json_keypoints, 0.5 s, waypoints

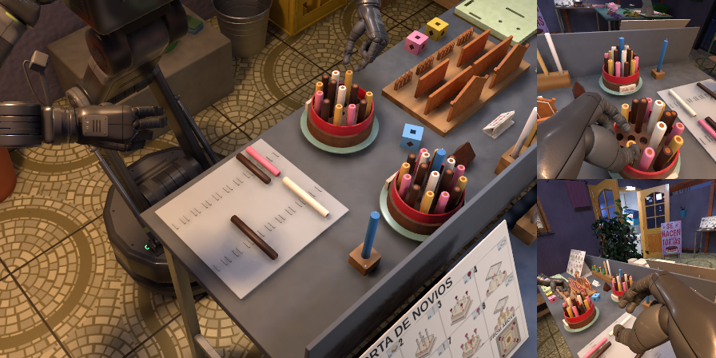R 411 -246 1157, -15 78 -61, 88 39 28, 24, tips 15 27 124, 23 66 126, 7 66 125, -10 40 66, -21 39 60. L 434 300 965, -3 -63 -78, -100 7 -2, 10, tips 16 -29 124, 15 -64 125, 6 -44 66, -10 -41 59, -21 -40 55. Base. Camera 1104 -602 1932, -45 42 -79, 68 73 0
{"right": {"points": [428.7, -339.9, 1230.2, 391.5, -254.9, 1151.0, 429.9, -237.9, 1163.4], "thumb": [14.9, 26.9, 123.9], "index": [23.2, 65.6, 125.5], "middle": [6.6, 65.9, 125.3], "ring": [-9.6, 40.0, 66.0], "little": [-21.4, 38.9, 59.6]}, "left": {"points": [437.5, 374.9, 1058.7, 418.8, 300.9, 964.8, 449.1, 298.7, 965.4], "thumb": [15.8, -28.8, 124.2], "index": [15.0, -64.3, 125.3], "middle": [6.4, -43.8, 66.2], "ring": [-9.7, -40.7, 58.5], "little": [-21.3, -39.7, 54.8]}, "base": [0.0, 0.0, 0.000]}

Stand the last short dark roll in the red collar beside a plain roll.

{"right": {"points": [428.4, -340.0, 1230.3, 391.2, -255.0, 1151.1, 429.6, -238.0, 1163.5], "thumb": [14.9, 27.0, 123.9], "middle": [6.6, 65.2, 125.2], "little": [-21.2, 38.8, 59.6]}, "left": {"points": [417.1, 293.3, 1106.0, 406.9, 246.0, 995.1, 436.0, 236.6, 1000.8], "thumb": [14.9, -27.8, 124.1], "index": [14.9, -65.2, 125.2], "middle": [6.5, -43.3, 73.0], "ring": [-9.7, -41.4, 64.4], "little": [-21.4, -39.5, 57.5]}, "base": [-0.1, 0.1, 0.000]}
